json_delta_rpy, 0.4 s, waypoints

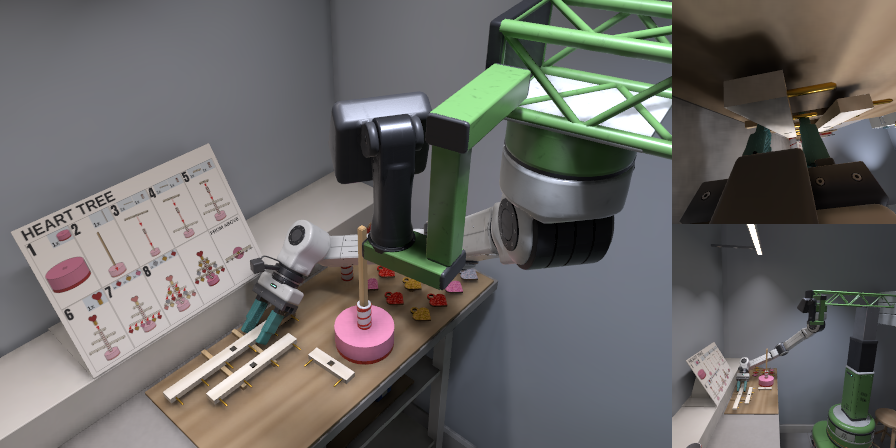R 883 22 32, 10 74 -67, -99 14 0, 39. Base. Camera 169 640 962, 50 -64 -58, -81 -59 -4

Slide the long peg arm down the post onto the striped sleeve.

{"arm": {"grip": 0.00}}
